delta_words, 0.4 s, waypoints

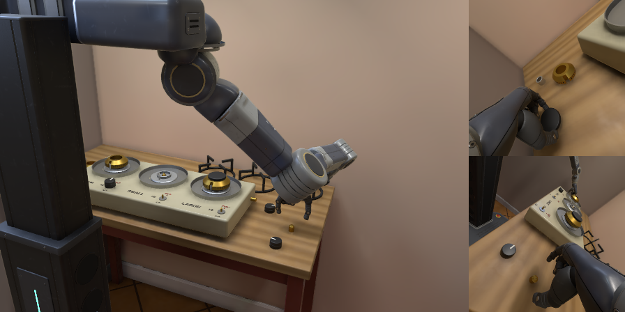R 197 572 974, 0 100 1, -93 0 36, 46, tips 15 5 125, 15 89 125, 6 44 74, -10 40 66, -22 39 59. L -689 609 1322, 0 100 0, -36 0 -93, 28, tips 15 -17 124, 16 -75 125, 6 -44 68, -10 -40 61, -21 -39 55. Base. Camera 637, 1 37 93, 100 -3 0

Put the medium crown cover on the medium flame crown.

R right 0 open 1t500500500i500500500m500500500r500500500l500500500 L right 42 up 62 near 13 close 15t501482497i502518496m501500496r500499497l500499498 B500500500
